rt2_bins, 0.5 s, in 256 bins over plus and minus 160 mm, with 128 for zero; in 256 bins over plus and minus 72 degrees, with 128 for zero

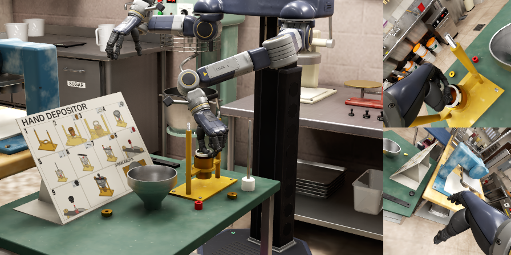R 483 -239 1124, 0 0 -100, 100 0 0, 96, tips 15 -12 123, 21 106 124, 4 106 125, -13 107 122, -28 104 102. L 616 281 883, 0 2 -100, -11 -99 -2, 0, tips 18 -37 106, 19 -52 108, 7 -45 65, -10 -41 58, -22 -41 53. Base. Camera 1849 1377 1419, -70 -66 -26, -69 73 0

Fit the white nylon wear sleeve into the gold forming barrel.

0 128 128 128 128 128 128 0 128 128 128 128 128 128 128 128 128 128 128 128 128 128 128 128 128 124 128 128 128 255 128 129 128 127 126 128 128 128 128 128 128 128 128 128 128 128 128 128
